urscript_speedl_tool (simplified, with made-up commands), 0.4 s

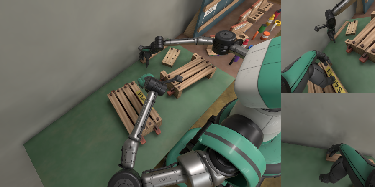R -21 785 735, -18 96 -19, -39 11 91, 69, tips 15 5 124, 24 89 125, 6 89 126, -10 41 66, -21 39 60. L 12 647 419, 0 100 4, 30 4 -95, 42, tips 15 -18 125, 24 -75 125, 6 -75 126, -10 -40 66, -21 -39 60. Base. Camera 828, -5 85 52, 100 6 0

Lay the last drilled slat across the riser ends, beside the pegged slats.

right: speedl(in_tool([-0.004, -0.014, 0.040, 0.00, 0.00, 0.00]), a=5)
right: rq_move(71)
right: set_thumb([0.000, 0.000, 0.000])
right: set_index([0.000, 0.000, 0.000])
right: set_middle([0.000, 0.000, 0.000])
right: set_ring([0.000, 0.000, 0.000])
right: set_little([0.000, 0.000, 0.000])
left: speedl(in_tool([0.000, 0.000, 0.000, 0.00, 0.00, 0.00]), a=5)
left: rq_move(143)
left: set_thumb([0.000, 0.000, 0.000])
left: set_index([0.000, 0.000, 0.000])
left: set_middle([0.000, 0.000, 0.000])
left: set_ring([0.000, 0.000, 0.000])
left: set_little([0.000, 0.000, 0.000])
set_base([0.000, 0.000, 0.000])
